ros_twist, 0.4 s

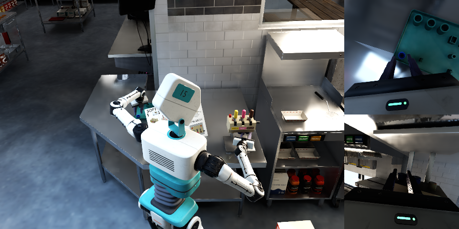R 665 -153 102, 95 26 -17, -27 96 0, 34. L 468 691 62, 16 34 -93, 90 -44 0, 40. Base. Camera -924 -775 1397, 64 52 -56, 61 -79 -4

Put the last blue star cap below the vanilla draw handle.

right_twist: {linear: {x: 0.000, y: 0.000, z: 0.000}, angular: {x: 0.00, y: 0.00, z: 0.00}}
right_gripper: {position: 0.022}
left_twist: {linear: {x: 0.000, y: 0.000, z: 0.000}, angular: {x: 0.00, y: 0.00, z: 0.00}}
left_gripper: {position: 0.040}
cmd_vel: {linear: {x: 0.000, y: 0.000}, angular: {z: 0.000}}
